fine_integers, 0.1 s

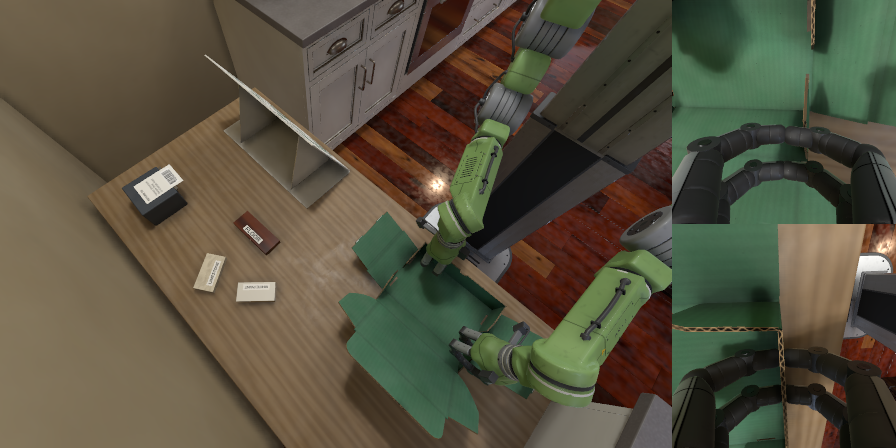R 380 -70 837, -7 15 -99, -100 1 7, 0, tips 19 -8 130, 18 6 130, -18 7 130, -18 -8 130. L 547 97 886, 2 -19 -98, 5 98 -19, 0, tips 18 6 129, 18 -5 130, -18 -5 130, -18 5 130. Base. Camera 767 -116 1625, -31 -27 -91, -69 73 2
38028,-6990,83727,-21606,21954,2392,0,1855,-828,12997,1842,573,12995,-1842,671,12950,-1842,-800,12984,54662,9651,88618,740,30974,-2995,0,1767,597,12914,1842,-517,12966,-1842,-479,12952,-1842,515,12979,0,0,0

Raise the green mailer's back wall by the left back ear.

37972,-7000,83117,-21491,22169,2449,0,1850,798,11790,1842,-1918,10909,-1842,-1965,10949,-1842,1673,10990,51833,9528,87862,704,31236,-3065,0,1867,-803,11614,1842,1783,10866,-1842,1822,10759,-1842,-1785,10779,2,4,1
